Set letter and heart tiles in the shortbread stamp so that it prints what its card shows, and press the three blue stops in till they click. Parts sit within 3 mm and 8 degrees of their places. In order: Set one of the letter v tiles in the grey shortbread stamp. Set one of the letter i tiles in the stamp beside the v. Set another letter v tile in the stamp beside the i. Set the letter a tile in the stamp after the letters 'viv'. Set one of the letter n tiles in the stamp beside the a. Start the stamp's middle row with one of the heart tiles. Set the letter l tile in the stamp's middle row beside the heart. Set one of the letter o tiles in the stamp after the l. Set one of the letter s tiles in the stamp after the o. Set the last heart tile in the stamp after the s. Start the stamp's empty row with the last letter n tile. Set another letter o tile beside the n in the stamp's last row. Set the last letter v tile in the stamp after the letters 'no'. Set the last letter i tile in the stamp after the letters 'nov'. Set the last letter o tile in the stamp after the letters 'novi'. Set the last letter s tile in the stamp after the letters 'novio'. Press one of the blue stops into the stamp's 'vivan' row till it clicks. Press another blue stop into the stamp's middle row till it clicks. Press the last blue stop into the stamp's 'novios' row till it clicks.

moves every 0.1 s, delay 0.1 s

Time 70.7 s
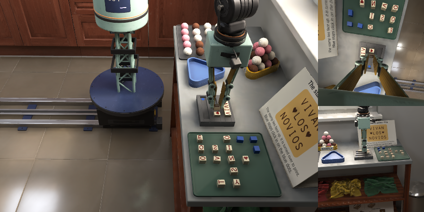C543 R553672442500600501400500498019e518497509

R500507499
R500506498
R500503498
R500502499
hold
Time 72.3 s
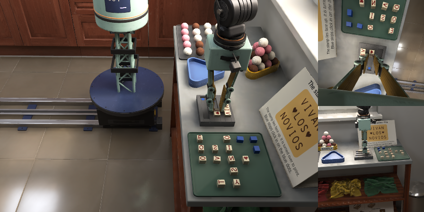C543 R553671441500600500400500498024e518497509

R505488474500497500508
R507493462500496500500
R508500456500496500500
R508507455500496500500
R507511463499497500500
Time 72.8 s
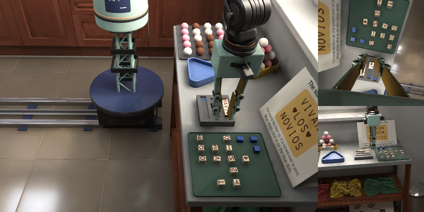C543 R557668421499600501400499492032e517509502

R505513473498498499500
R503511485
R501508494498499499500
R501506499
R500502500
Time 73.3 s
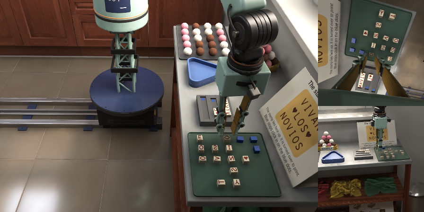C543 R558673414500600501401500489032e518518499

hold
hold
hold
R500505499500501500494
R501510499
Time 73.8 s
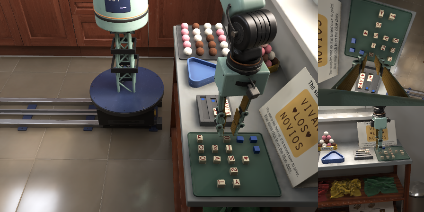C543 R558674414500600500401500490032e518518499

R501512500
R500510501
R500506500
R500504500499500500484
hold
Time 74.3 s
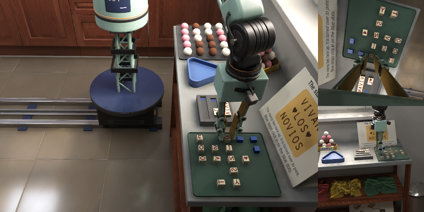C543 R558678414500600500400500490019e518521498

hold
hold
R500498500
R500490500
R499481502
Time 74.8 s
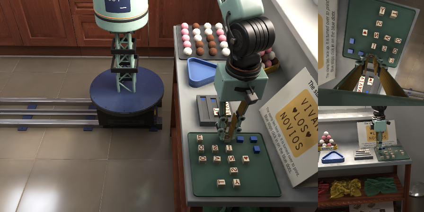C543 R558677414500600500400500490019e518520498

R498476511501501500500
R496477522501502500500
R494482537501503500500
R492488549501503501500
R491496554501504501500
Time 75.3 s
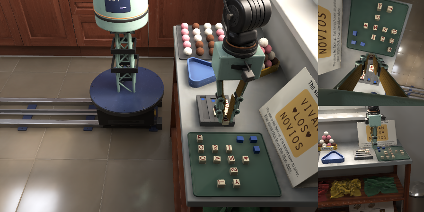C543 R556667429501600498400501494019e517501507

R491502550502504501500
R493505537
R496506523503501501500
R498505510503501501500
R499504503
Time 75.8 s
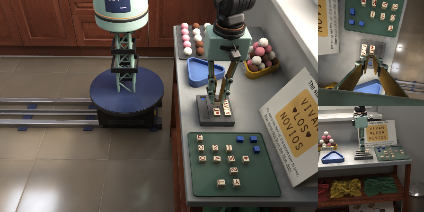C543 R553669446500600499400500498019e518492512

hold
hold
hold
R500505499
R500509499
R500511499
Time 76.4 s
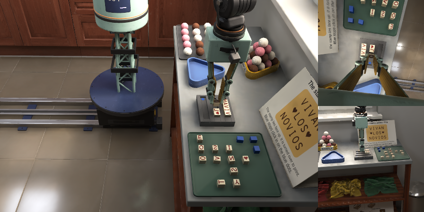C543 R553670446500600500400500498019e519494511

R500508499
R501506498
R501505498
R500504498
hold
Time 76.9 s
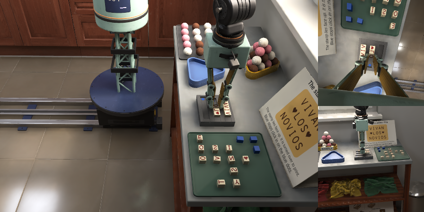C543 R553674445500600500400500499019e519497510

R500501500
hold
R500501500
hold
R500501500500500500510
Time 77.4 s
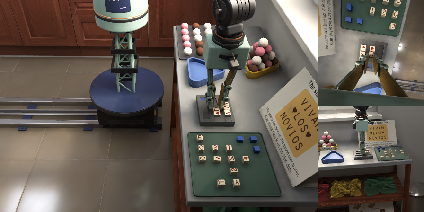C543 R553674445500600500400500498019e519497510

R500501500500500500505
hold
hold
R500499500
R500494500
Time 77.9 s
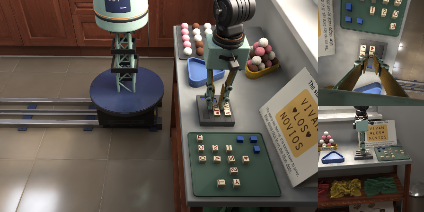C543 R553675445500600500400500498024e519497510

R500488499
R501485490
R502485478500500500508
R504489463501499500500
R505492450
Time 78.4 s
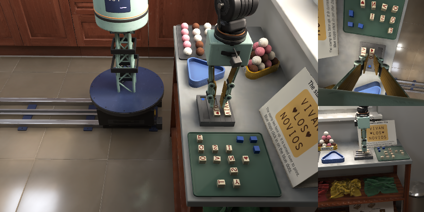C543 R554668439500600500400500498024e517497508

R506498439500498500500
R506501434499498500500
R506503437
R506504441498499499500
R505505447497498499500
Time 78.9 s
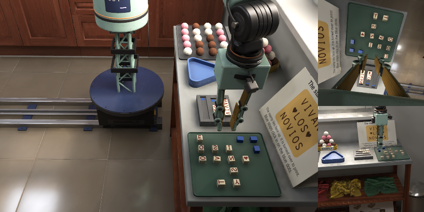C543 R557667407499600503400499495032e516524495

R505508454
R505510459
R504511467497499499500
R503513475
R502511485
